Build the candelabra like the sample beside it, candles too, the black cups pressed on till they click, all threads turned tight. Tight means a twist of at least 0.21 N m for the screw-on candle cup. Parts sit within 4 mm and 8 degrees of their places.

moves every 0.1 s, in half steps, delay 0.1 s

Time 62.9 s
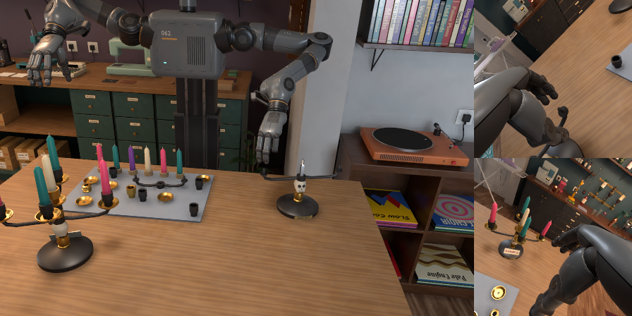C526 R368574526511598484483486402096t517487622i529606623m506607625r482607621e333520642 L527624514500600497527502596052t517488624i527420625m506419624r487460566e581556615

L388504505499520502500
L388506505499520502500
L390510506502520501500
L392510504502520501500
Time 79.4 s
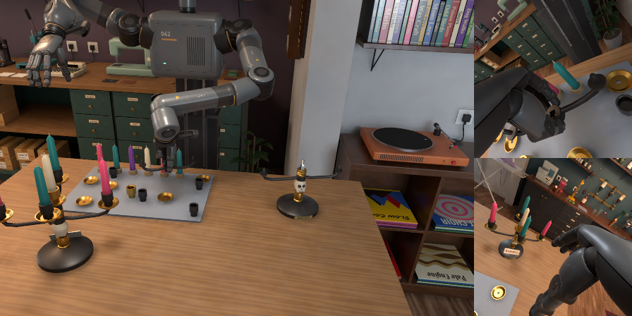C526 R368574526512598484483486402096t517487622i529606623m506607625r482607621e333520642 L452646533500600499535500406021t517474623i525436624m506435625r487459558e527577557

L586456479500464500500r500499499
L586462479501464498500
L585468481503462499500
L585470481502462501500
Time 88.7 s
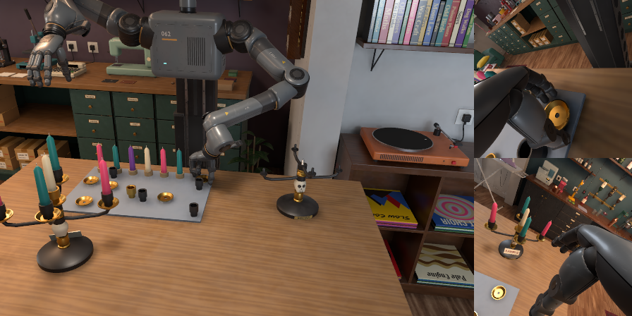C526 R368574526512598484483486402096t517487622i529606623m506607625r482607621e333520642 L478667550499600501570501429062t517492624i527414625m506414625r487460566e556582578

hold
hold
Lt500497500i500503500m500503500
Lt500495500i500505500m500505500
Li500505500m500505500
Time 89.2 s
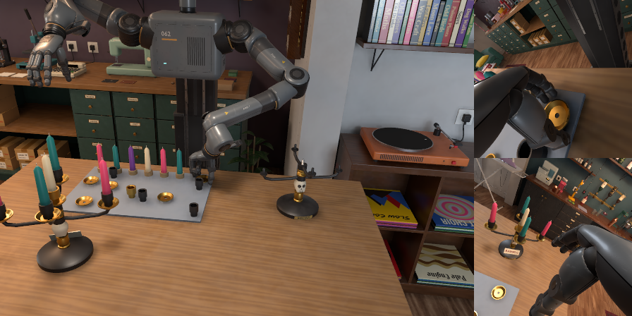C526 R368574526512598484483486402096t517487622i529606623m506607625r482607621e333520642 L478667550499600500570501429061t516492624i527415625m506415625r487460566e556582578

Lt501495500i500505500m500506500
Li500505500m500506499
Li500505500m500506499
Lt500499500i500505500m500505500
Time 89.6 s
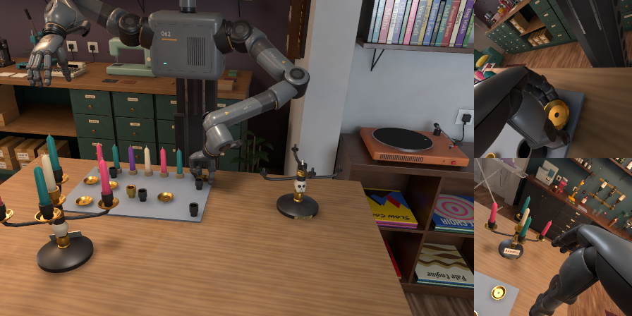C526 R368574526512598484483486402096t517487622i529606623m506607625r482607621e333520642 L478667550499600500570501429053t516491623i526421625m506422625r487460566e556582578

Li500505500m500505500
Li500505500m500505500
Li500505500m500500499
Li500505500m500499500
Lt501494500i500501500m500502500
Lt501489500i500503499m500504499r500500498
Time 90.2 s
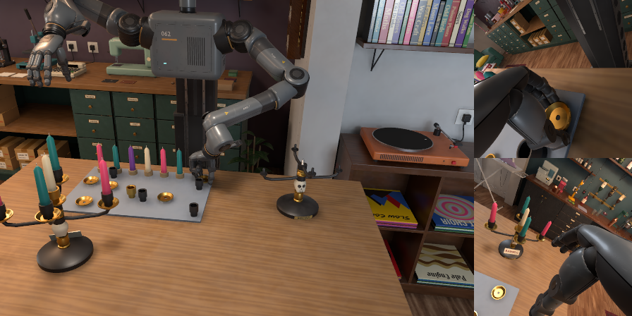C526 R368574526512598484483486402096t517487622i529606623m506607625r482607621e333520642 L478667550499600501570501429049t516493623i526428625m506427624r487460566e556582578

Lm500504499r500500497
L499502502i500504499m500504499r500500497
L499488502r500500497
L503468499502498501500
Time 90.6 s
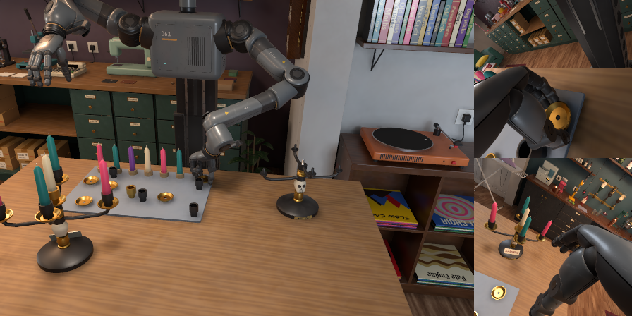C526 R368574526512598484483486402096t517487622i529606623m506607625r482607621e333520642 L478666550499600501570501429046t516491624i526428625m506428624r487460563e557582578

L516446491502492501500r500500497
L531434485500486500500e534454512
L549430475500480500500r500500497e542444519
L563432465500474500500e544440526
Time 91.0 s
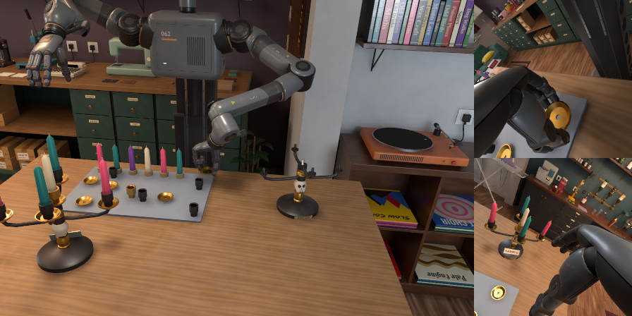C526 R368574526512598484483486402096t517487622i529606623m506607625r482607621e333520642 L484653546499600501577501436046t516491624i526428625m506428624r487460560e563573581

L572438459500470500500
L577444457500470500500r500499499
L579450458502468501500
L579450456500466500500
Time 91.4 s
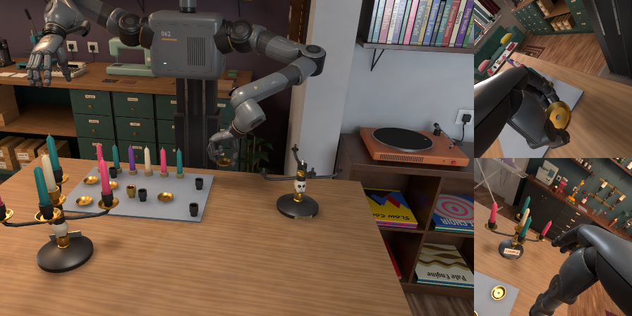C526 R368574526512598484483486402096t517487622i529606623m506607625r482607621e333520642 L499642539499600500588501452046t516491624i526428625m506428624r487459558e570564586

L582452455501466498500r500498499
L582456455501466498500
L582458455500466500500
L582460455500466500500
